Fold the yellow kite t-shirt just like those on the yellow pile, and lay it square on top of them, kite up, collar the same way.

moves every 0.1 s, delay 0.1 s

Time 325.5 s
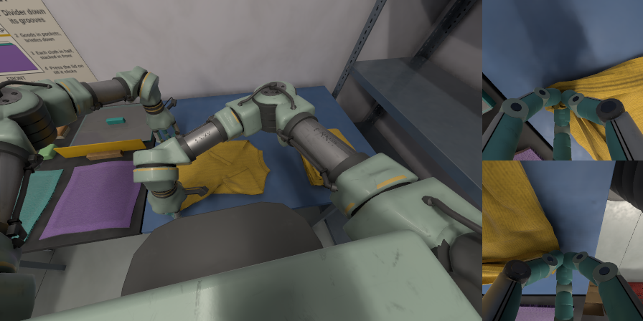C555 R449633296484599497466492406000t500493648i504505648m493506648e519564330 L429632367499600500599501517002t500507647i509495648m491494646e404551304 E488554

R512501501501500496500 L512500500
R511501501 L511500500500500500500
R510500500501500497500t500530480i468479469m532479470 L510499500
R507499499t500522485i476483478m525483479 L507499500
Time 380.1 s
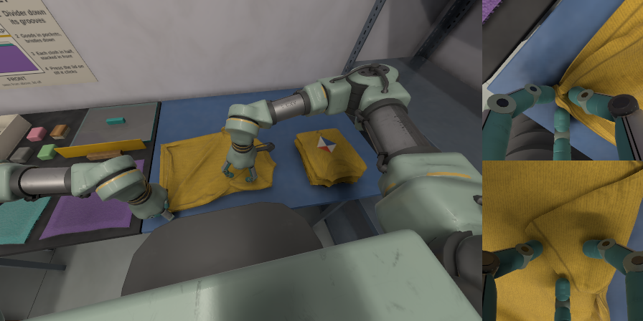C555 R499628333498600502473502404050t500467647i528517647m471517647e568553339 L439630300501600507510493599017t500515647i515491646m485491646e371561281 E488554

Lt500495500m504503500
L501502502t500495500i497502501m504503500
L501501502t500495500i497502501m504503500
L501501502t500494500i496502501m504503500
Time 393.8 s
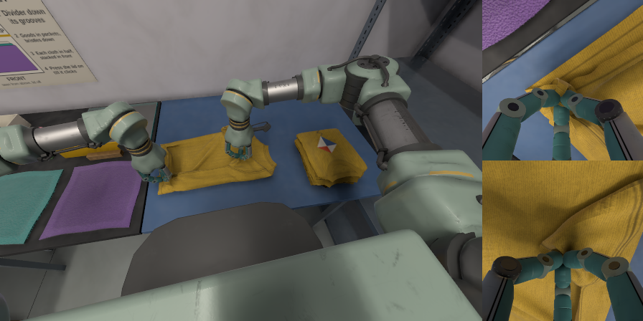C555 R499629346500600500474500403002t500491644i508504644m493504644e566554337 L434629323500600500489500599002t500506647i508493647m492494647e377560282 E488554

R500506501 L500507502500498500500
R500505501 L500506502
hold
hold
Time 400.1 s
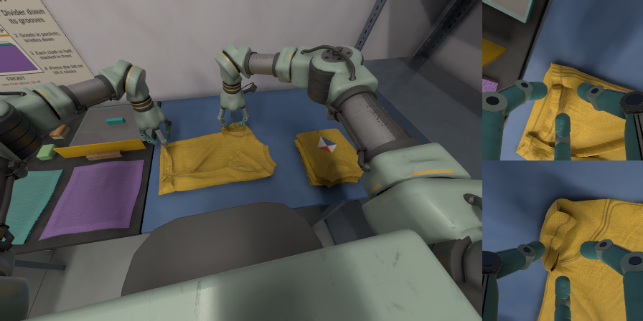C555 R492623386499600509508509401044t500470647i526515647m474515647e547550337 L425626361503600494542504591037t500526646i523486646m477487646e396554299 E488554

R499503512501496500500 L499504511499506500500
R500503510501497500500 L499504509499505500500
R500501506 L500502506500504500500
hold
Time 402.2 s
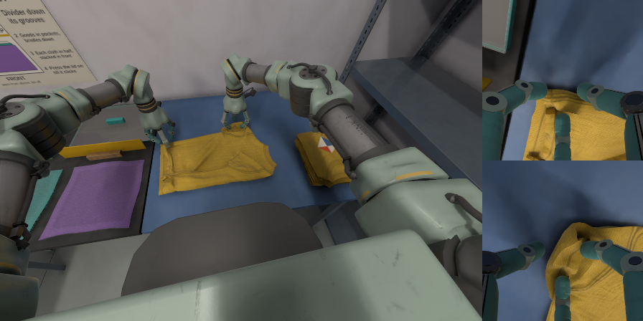C555 R493633392499600504514504401044t500470647i526515647m474515647e539558336 L425632365504600493550504586037t500526646i523486646m477487646e402558303 E488554

hold
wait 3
R502499497 L501499499
hold
R502498497
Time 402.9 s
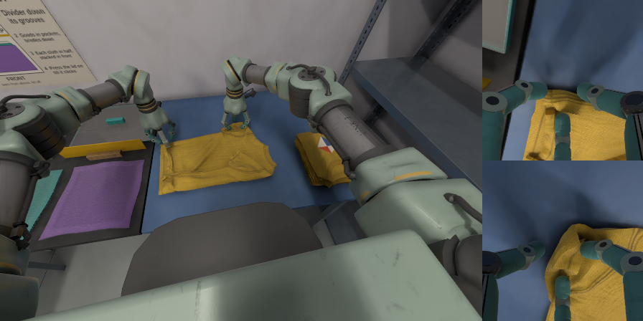C555 R493634391499600504515504401044t500470647i526515647m474515647e539559336 L425632365504600493550504586037t500526646i523486646m477487646e402558303 E488554

hold
hold
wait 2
L500500498
L500501498
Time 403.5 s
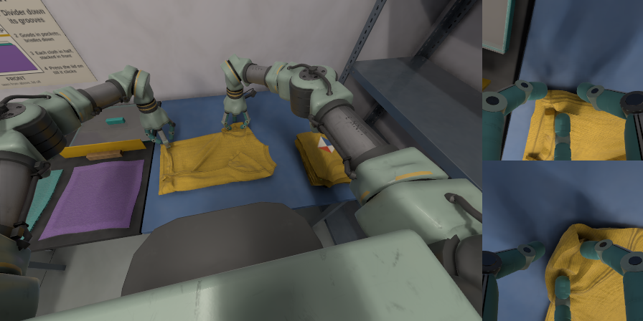C555 R494633391499600504515504401044t500470647i526515647m474515647e539558336 L425632365504600493550504586037t500526646i523486646m477487646e402558303 E488554

L500502498
L501502498
L501503498
L501503498501500501500
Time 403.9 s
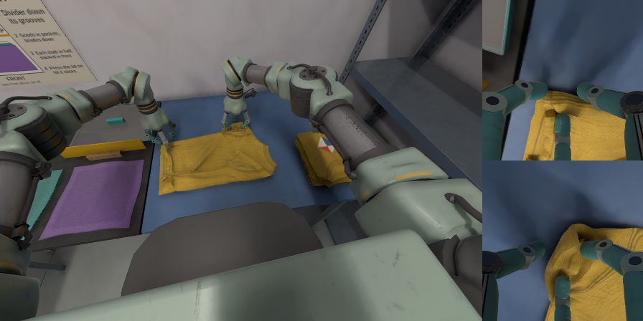C555 R494633391499600504515504401044t500470647i526515647m474515647e539558336 L425633365504600493550504586037t500526646i523486646m477487646e402559303 E488554

L501503498
L500503498
L500503498
L500503499
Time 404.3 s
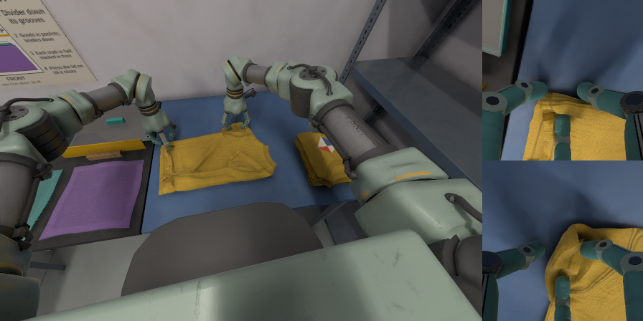C555 R494633391499600504515504401044t500470647i526515647m474515647e539558336 L425634365503600494550503586037t500526646i523486646m477487646e402559302 E488554

L501503499
L501504498i500501501
L501498498t500501501
hold
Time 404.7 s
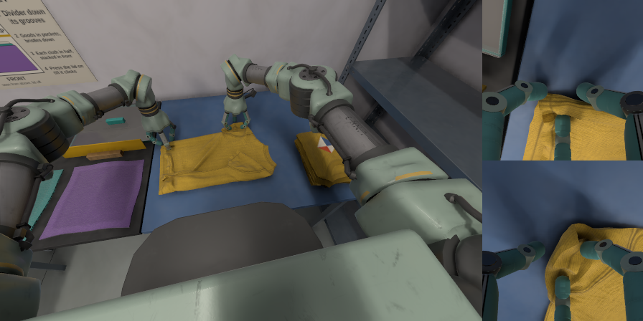C555 R494633392499600504515504401044t500470647i526515647m474515647e539559336 L425635366503600495550503586036t500526646i523486646m477487646e402560303 E488554

hold
hold
hold
hold
L501500498t500495500i495503500m504502501
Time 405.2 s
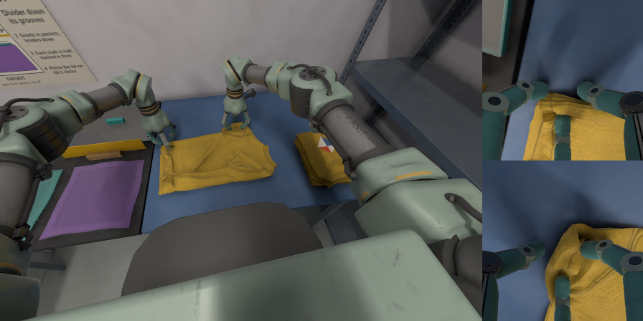C555 R494633391499600504515504401044t500470647i526515647m474515647e539559336 L425635365503600494550503586037t500526647i523487647m477487646e402559303 E488554

L501501497t500494500
L502502496t500494500i495503500m504502500
L502503496t500494500i495503500m505503500
L502503495t500495500i495503500m505503500
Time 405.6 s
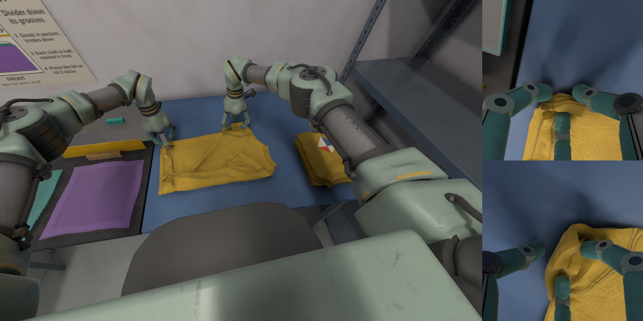C555 R494633391499600504515504401044t500470647i526515647m474515647e539558336 L425635365503600495550503586026t500520647i518490647m481489647e402559302 E488554

L502502495t500495500i495503500m505503500
L502502495t500495500i495502500m505503500
L502502495t500495500i495502500m505503500
L502502495t500495500i495502500m505503500
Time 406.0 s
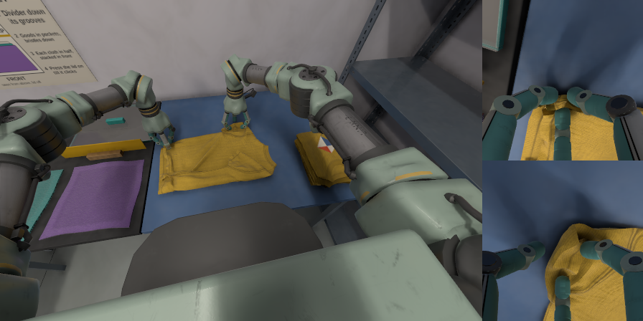C555 R494633392499600504515504401044t500470647i526515647m474515647e539559336 L426635364503600495550503586012t500514647i512493647m487492647e401560302 E488554

L501503495t500495500i496503500m505503500
L501502495t500495500i495503500m505503500
L501502495t500494500i495503500m503502500
L502503495t500493499i494503499m501500499
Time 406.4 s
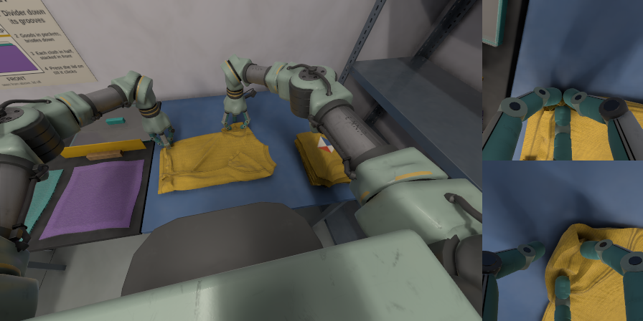C555 R494633392499600504515504401044t500470647i526515647m474515647e539559336 L426635364503600495550503586004t500510648i509496648m490495648e400559302 E488554

L502503495t500492496i491504495m509505495
L502503495t500482490i478512485m522513486
Lt500474482i468517473m532519474
L501502496t500472480i466519470m534521471
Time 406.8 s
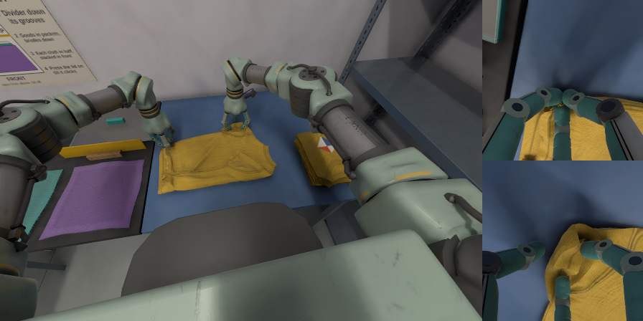C555 R494633391499600504515504401044t500470647i526515647m474515647e539559336 L426635363503600495550503586002t500508648i508496648m491494647e400559301 E488554

hold
hold
L501502497
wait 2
Rt500505500i496497500m505497500
R501499499
R501499500t500505500i496497500m505497500
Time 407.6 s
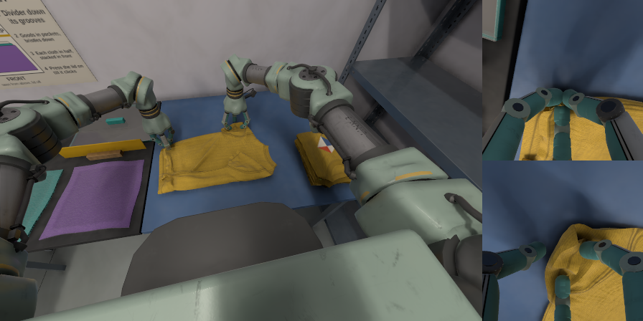C555 R494633391499600504515504401039t500473647i524514647m476514647e539559336 L426635363503600495550503586002t500507647i508497647m491494647e399559301 E488554

R500499500t500505500i495498500m505497500
R500499500t500505500i495498500m505497500
R500499500t500505500i495498500m505497500
R501499500t500505500i495497500m505497500
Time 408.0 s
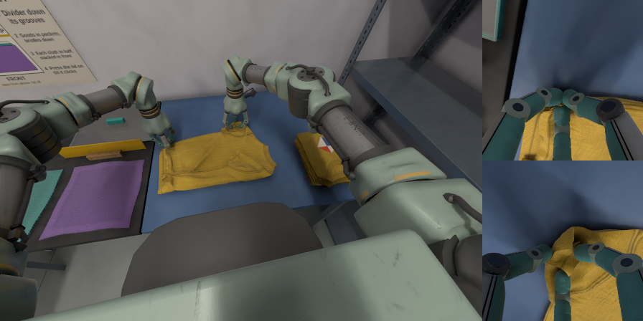C555 R494634392499600504515504401028t500478647i519511647m481511647e538559336 L426635363503600495550503586002t500507647i508497647m491494647e399559301 E488554

R500499500t500505500i496497500m505497500
R500499500t500505500i495497500m505497500
R500499500t500505500i495497500m505497500
R501499500500501500500t500505500i495497500m505497500
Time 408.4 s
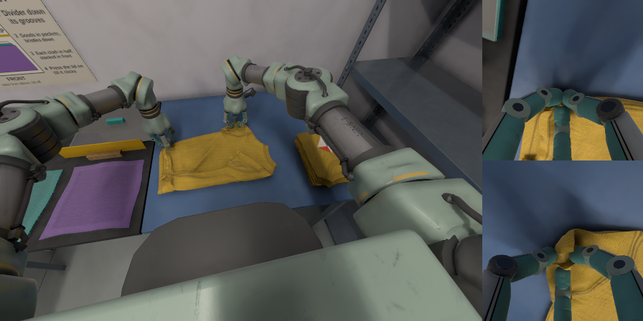C555 R493634393499600504515504401014t500485647i514508647m488507647e537559336 L426635363503600495550503586002t500507647i508497647m491494647e399559301 E488554

R501499500t500505500i495497499m506497499
Rt500505500i494497499m506496499
R501499500t500506500i495497500m506496499
Rt500506500i495497500m507496499
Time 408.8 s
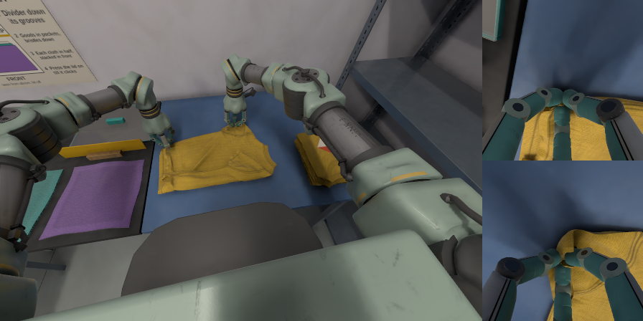C555 R493634394499600504514504401005t500490647i509506647m491505648e536560336 L426635363503600495550503586002t500507647i508497647m491494647e399559301 E488554

Rt500508499i494496499m503498498
Rt500503498i492495498
Rt500510495i489494494m512492493
Rt500520489i478487484m525485484
Rt500528482i468481472m535479472
Rt500530479i465479467m537478467
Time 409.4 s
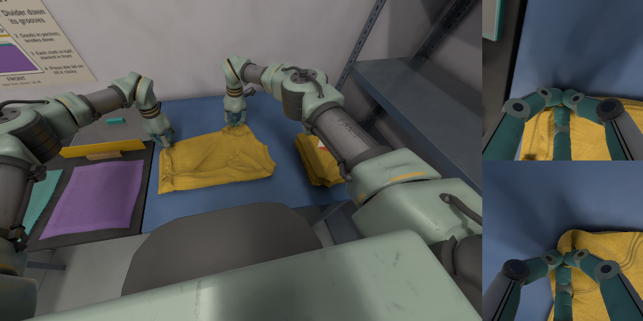C555 R493634394499600504514504401002t500492648i508505649m492506649e535560335 L426635363503600495550503586002t500507647i508497647m491494647e399559301 E488554

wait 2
R501496497 L501501498
R502493496 L500500498
R502489495500500499500 L500499497500501500500
R502486494 L500497497
R502483493499499500500 L500496497501502500500
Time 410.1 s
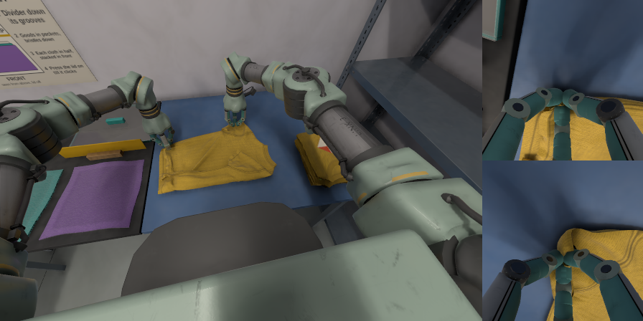C555 R493632393499600504514504401001t500493648i507505649m493506649e536558336 L426635363503600494550503586002t500507647i508497647m491494647e399559301 E488554

R503482492499499500500 L500494497501502501500
R503481491 L501493497501502501500
R502481490 L501492497501502501500
R503481488 L500492497501502500500
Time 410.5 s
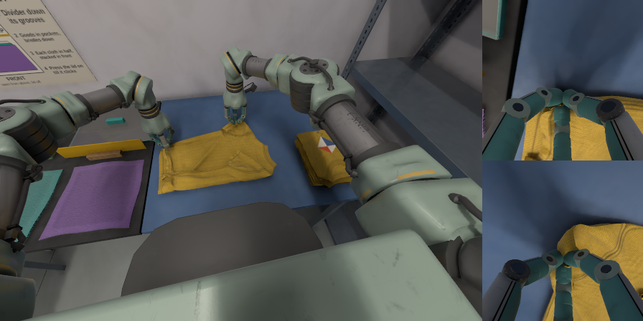C555 R494628392499600503515503401001t500493648i507505649m493506649e539555336 L426634362503600495552503585002t500507647i508497647m491494647e398558300 E488554

R503481487499499500500 L500493497501503500500
R503482485 L501493496501503500500
R503482484 L501493495501503501500
R503483482 L501493495501503501500
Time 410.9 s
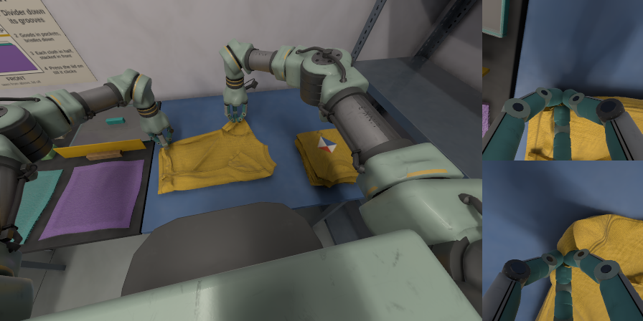C555 R494622388500600502515502401001t500493648i507505649m493506649e544550337 L426632361502600496554502584002t500507647i508497647m491494647e397557300 E488554

R503485481499500499500 L501494494
R503486480 L501494494501502500500
R504488480499499499500 L501494494501502500500
R504490479499499500500 L501495494502503501500
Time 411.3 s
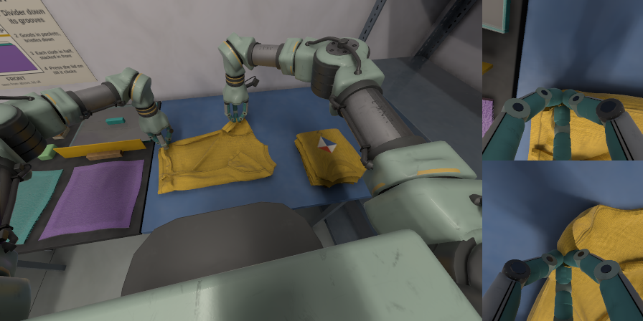C555 R495618384500600502516502401001t500493648i507505649m493506649e549546337 L426630360501600497557502582002t500507647i508497647m491494647e396556299 E488554

R504491480 L502495494
R504493480 L502496494501503501500
R503494481499499500500 L501495494
R503494482 L501496494501502500500
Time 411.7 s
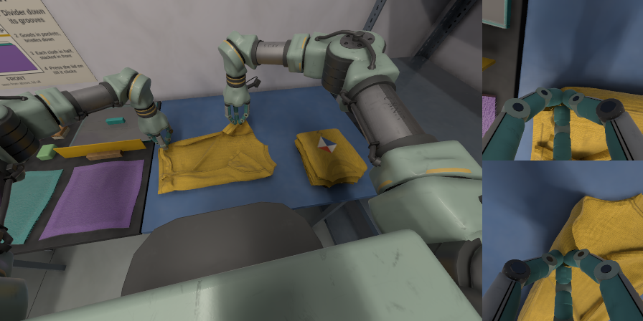C555 R496614377500600501517501401001t500493648i507505649m493506649e554543337 L427629358501600499559501581001t500507647i508497647m491494647e394555298 E488554

R502495483 L501496494
R502495485 L501497494501502500500
R503496487499500500500 L501497495
R502497491
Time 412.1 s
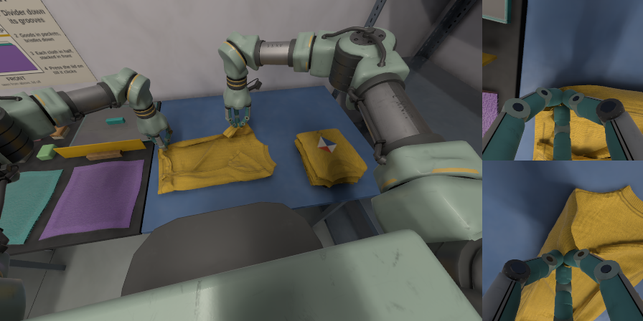C555 R497613372500600500517500401001t500493648i507505649m493506649e557542337 L427628357501600499561500580001t500507647i508497647m491494647e392554297 E488554

hold
hold
hold
hold
hold
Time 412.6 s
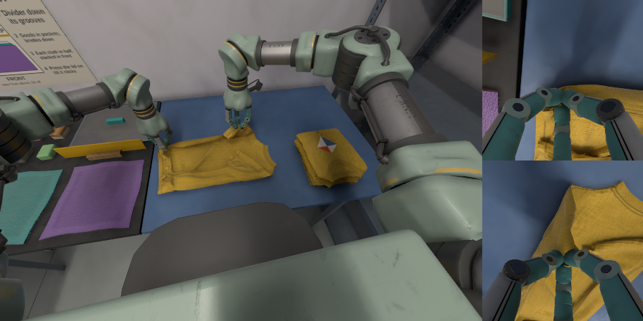C555 R497613370500600499517499401001t500493648i507505649m493506649e558542337 L427628356500600500561500579001t500507647i508497647m491494647e392554297 E488554

hold
R500499499
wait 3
R501499496 L501498498
R502499492 L501498497500501500500
R503499488 L501497496
R503498485501499500500 L501497495500502500500
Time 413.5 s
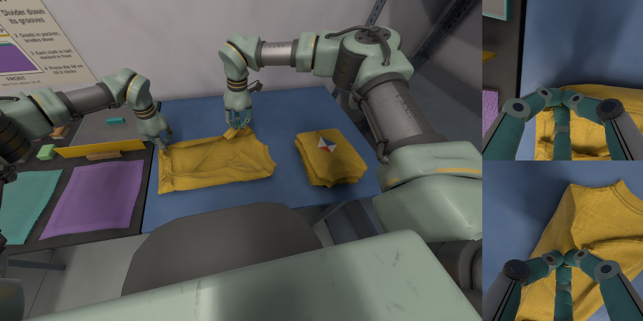C555 R497613369500600499517499401001t500493648i507505649m493506649e558542337 L427628356500600500561500579001t500507647i508497647m491494647e392554296 E488554

R503499483 L501497494
R503499482 L501498494500502500500
R504501480 L500498494
R504501479 L500498494500502500500
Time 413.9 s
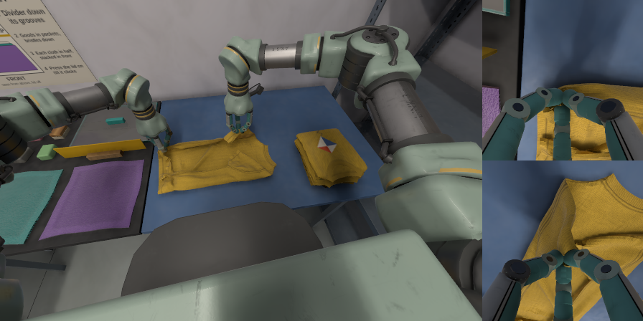C555 R498613364500600500518500402001t500493648i507505649m493506649e561541337 L427627355501600499563500578001t500507647i508497647m491494647e391553296 E488554

R504503479 L501498494500502501500
R504504478499499500500 L501499493500503501500
R504507478 L501499493
R504508478 L501500494500502500500
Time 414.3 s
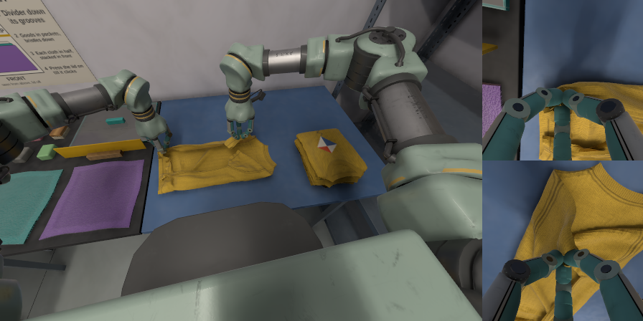C555 R499614358500600500518500402001t500493648i507505649m493506649e564542336 L427627353500600499565500576001t500507647i508497647m491494647e390553295 E488554

R503510479500499500500 L501500494500502500500
R503511480 L501501495500503500500
R503513481 L501501495
R503514483 L501502495501502500500
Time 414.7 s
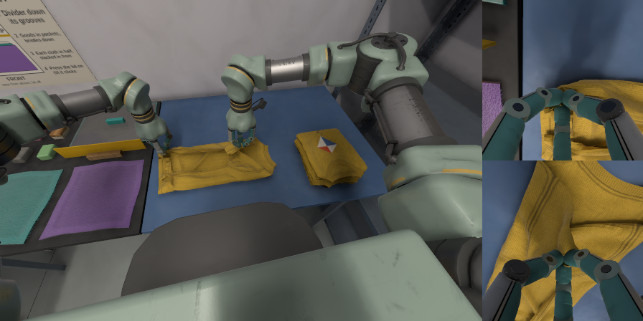C555 R500618351500600500519500402001t500493648i507505649m493506649e567544336 L427628352500600499567501574001t500507647i508497647m491494647e389553295 E488554

R503515484 L501502495501502500500
R503515486500499500500 L501503495500502500500
R503515487 L501503496500502500500
R502515488 L500503496500502500500
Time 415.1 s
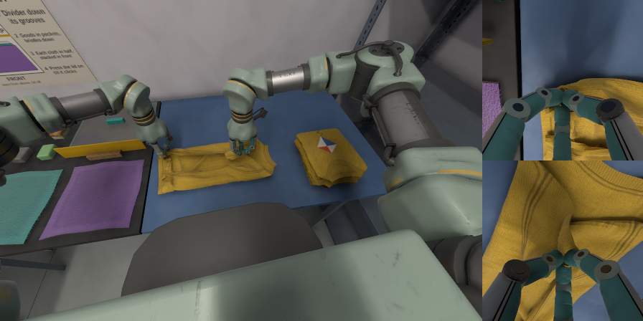C555 R501623346500600500520500402001t500493648i507505649m493506649e568547336 L428629351500600500568500573001t500507647i508497647m491494647e388554294 E488554

R502514490 L500503496500502500500
R502513491 L500503496500502500500
R502512492 L501502497500502500500
R502510493 L501502497
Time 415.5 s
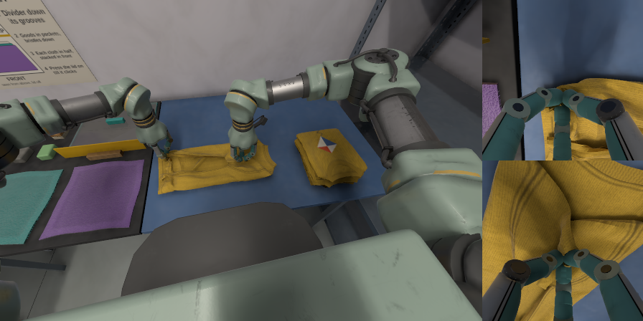C555 R501628343500600500520500402001t500493648i507505649m493506649e568550336 L427630350500600500570500571001t500507647i507497647m491494647e388554293 E488554

R501506495
hold
hold
hold
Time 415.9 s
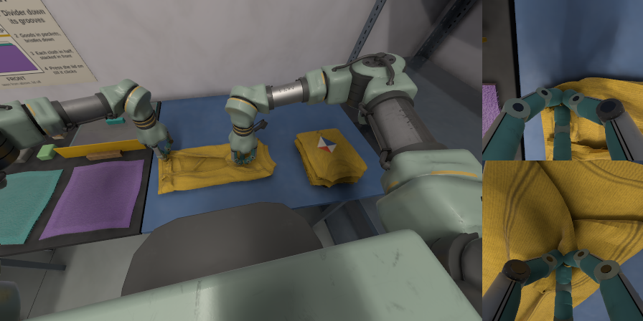C555 R501630342500600500520500402001t500493648i507505649m493506649e569552336 L428631349500600500571500571001t500507647i507497647m491494647e388555293 E488554

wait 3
R501500498 L500499497
R501501498 L500500495
R501502497 L500502494
R500502497 L500503494
R500502497 L500503494
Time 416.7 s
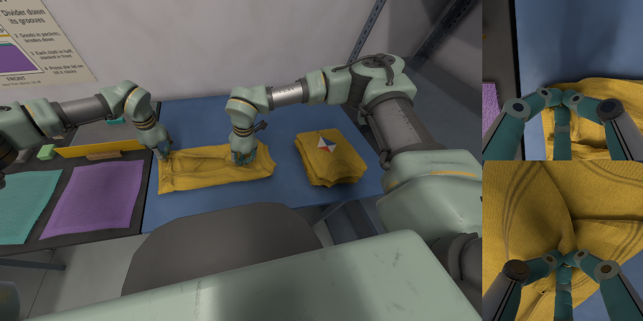C555 R501631342500600500520500402001t500493648i507505649m493506649e569553336 L428632348500600500571500571001t500507647i507497647m491494647e387555293 E488554

R500501497i466480468m536478468 L500502494
R501501496t500522485i473484477m528483477 L500501494t500479486i474514479m527516480
R501500496t500510493i487492490m514491490 L500500495t500492494i489505492m513508492
R501499495t500492498i505503497m495502497 L500499496t500506499i504496499m497499499
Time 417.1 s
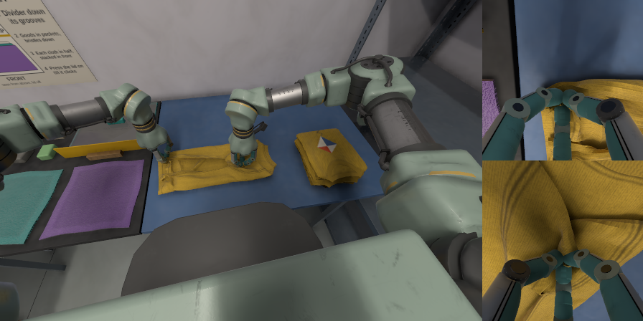C555 R501632341500600500520500402001t500493648i507505649m493506649e568553336 L428633347500600500571500571002t500508647i508497647m491494647e386556292 E488554

R501499495t500499499i500500498m500499498 L500499497t500503499i502497499m500500499
R501499495t500491500i508505499m492504499 L501499497t500510500i508492500m493496500
R501499495t500494500i505503500m494503500 L501499497t500506500i506495500m495497500
R501499495t500489500i509505500m491505500 L501499496t500507500i507496500m493496500
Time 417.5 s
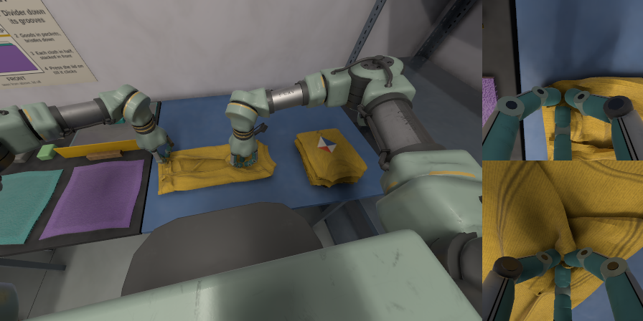C555 R502632340500600500520500402008t500488647i510506646m490506646e569553336 L427633346500600500571500571010t500513646i511494646m489494646e386556292 E488554

R501498495t500496500i504502501m496502501
R501498495t500494500i507504500m494503500 L501498496t500505500i504498500m495497500
R501498495i504503500 Lt500505500i504498500
R501499495t500494500i506504500m495503500 L500498497t500505500i504498500m496498500
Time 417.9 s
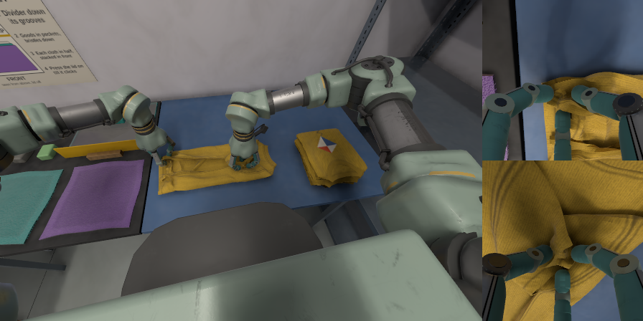C555 R502632339500600500520500402026t500479647i518510646m482510647e569553336 L428633345500600500571500571025t500520646i518490646m482490646e386556291 E488554

R501498495 L500498497t500504500i504498500m496498500
R501496495t500497500i503502500m497502500 L500496497
R500492496 L500493498
R500489497 L500489499
